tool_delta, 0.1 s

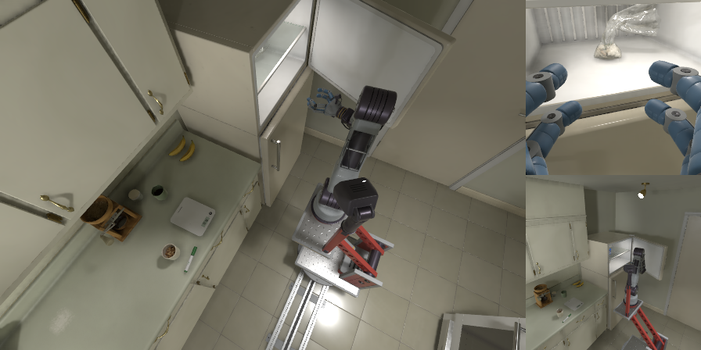R 227 920 929, -72 3 69, 69 0 72, 66, tips 18 -45 147, 18 37 147, -18 36 146, -18 -37 147. Base. Camera 2251, -4 88 46, 100 4 0

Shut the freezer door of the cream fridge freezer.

R502517447499499500487t500508500i500495500m500495500r500505500 B500500500
